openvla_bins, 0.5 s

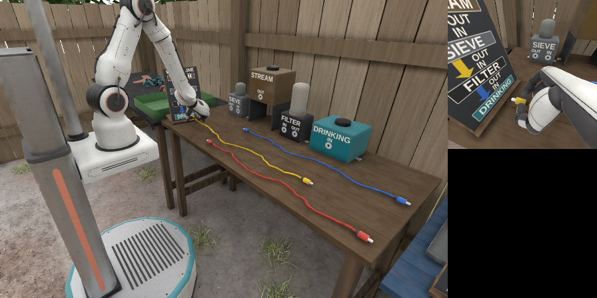R -181 -181 1461, -35 54 77, 79 -27 55, 3, tips 25 48 154, 27 81 156, 9 64 89, -14 60 80, -31 59 72. Base. Camera 579, -1 -88 -48

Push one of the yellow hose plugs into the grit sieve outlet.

158 114 144 114 164 182 1 129 137 123 129 121 123 128 128 128 128 128 128 128 128 128 128 128 128
